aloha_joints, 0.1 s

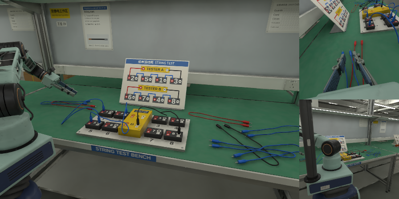R joints -47 67 -3 51 -46 90 -54, 586 262 933, 30 -76 -57, -93 -37 0, 28. Torso joints 351. Base. Camera -314 -651 1357, 86 36 -37, 38 -92 -1
[-0.814, 1.176, -0.056, 0.898, -0.805, 1.565, -0.949, 0.20, 0.351, 0.000, 0.000, 0.000]

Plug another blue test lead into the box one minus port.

[-0.806, 1.186, -0.058, 0.913, -0.809, 1.539, -0.936, 0.20, 0.351, 0.000, 0.000, 0.000]
